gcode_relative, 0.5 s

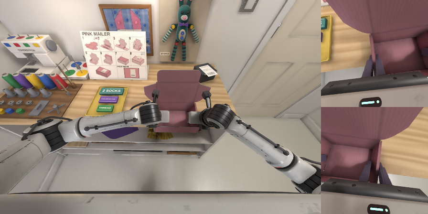R 469 -174 31, 50 2 -87, -2 -100 -4, 26. L 475 28 31, 50 -2 -87, -2 -100 1, 9. Base. Head 0 52. Camera 145 0 551, 61 0 -79, 0 -100 0

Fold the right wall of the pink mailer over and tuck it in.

T1 G91 G1 X-0.3 Y-5.0 Z7.6 A-1.4 B-0.1 C0.1 S10.1
T2 G91 G1 X0.3 Y0.0 Z-0.3 A0.0 B0.0 C0.0 S0.0
